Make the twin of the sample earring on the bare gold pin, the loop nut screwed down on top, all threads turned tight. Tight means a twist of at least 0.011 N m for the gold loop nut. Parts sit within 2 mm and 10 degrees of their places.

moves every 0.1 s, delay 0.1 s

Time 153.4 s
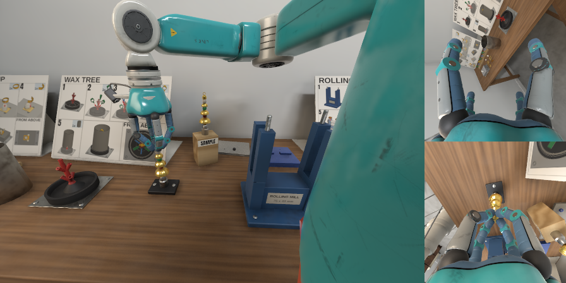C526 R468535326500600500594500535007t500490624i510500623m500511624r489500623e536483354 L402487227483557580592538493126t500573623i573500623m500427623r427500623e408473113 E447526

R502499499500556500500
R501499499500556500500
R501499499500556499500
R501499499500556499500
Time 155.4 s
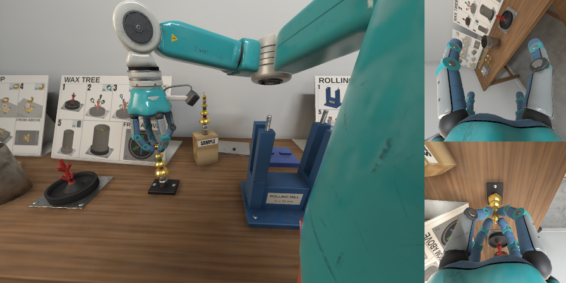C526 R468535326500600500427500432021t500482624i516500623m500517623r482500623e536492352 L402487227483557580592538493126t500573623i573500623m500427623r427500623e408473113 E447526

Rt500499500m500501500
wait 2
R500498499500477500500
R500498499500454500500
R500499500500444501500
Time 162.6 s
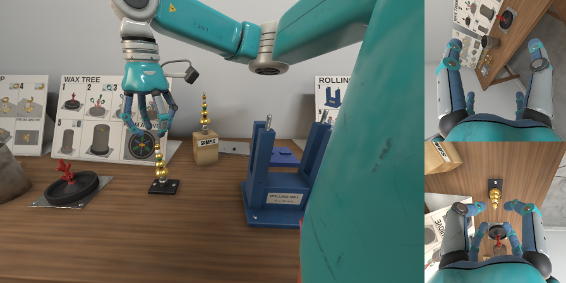C526 R469518325493600505432499427045t500471623i529500623m500529623r471500624e537480354 L402486227483557580592538493126t500573623i573500623m500427623r427500623e408473113 E447526

R514464492507489508500
R515469491506490507500
R514476491505492506500
R512483493504494505500
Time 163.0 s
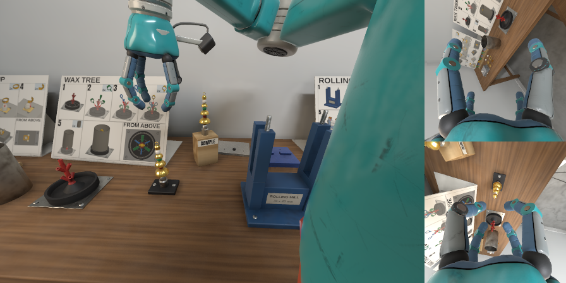C526 R474507323482598511442499418045t500471623i529500623m500529623r471500624e543473356 L402487227483557580592538493126t500573623i573500623m500427623r427500623e408473113 E447526

R509488495502496503500
R505493497501498501500
hold
hold
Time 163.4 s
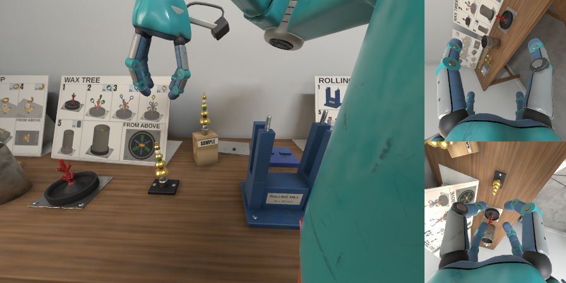C526 R477502321478597513446499416045t500471623i529500623m500529623r471500624e545471356 L402487227483557580592538493126t500573623i573500623m500427623r427500623e407473113 E447526

R500499500
hold
hold
hold
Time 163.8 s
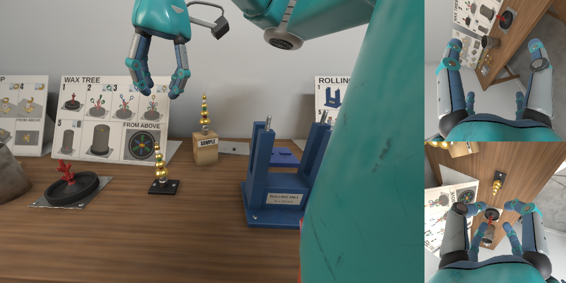C526 R477503321478597513446499416045t500471623i529500623m500529623r471500624e545471356 L402487227483557580592538493126t500573623i573500623m500427623r427500623e408473113 E447526

hold
hold
hold
hold
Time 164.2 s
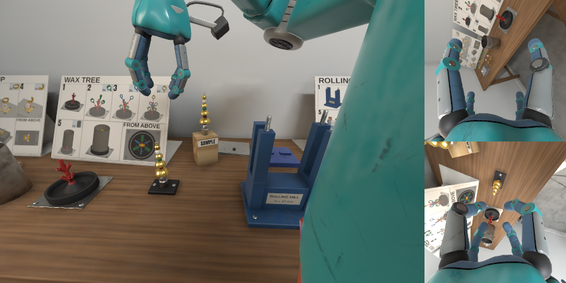C526 R477503321478597513446499416045t500471623i529500623m500529623r471500624e545471356 L402487227483557580592538493126t500573623i573500623m500427623r427500623e408473113 E447526

done
